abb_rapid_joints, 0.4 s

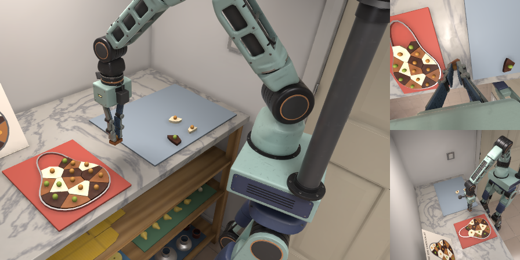R joints -32 35 -26 107 21 43 6, 496 93 104, 0 0 -100, -20 -98 0, 12. Torso joints 425. Base. Camera -31 780 719, 29 -77 -56, -90 -42 10
MoveAbsJ [-32.1,35.0,-26.4,106.7,21.4,43.5,5.6], vmax, fine, tool0;
g_MoveTo 12.1;
Set_torso [425.1];
Set_base [0.0,0.0,0.0];

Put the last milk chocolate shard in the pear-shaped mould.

MoveAbsJ [-30.7,48.2,-20.6,80.6,18.9,54.3,-4.8], vmax, fine, tool0;
g_MoveTo 0.0;
Set_base [-0.1,0.0,0.0];
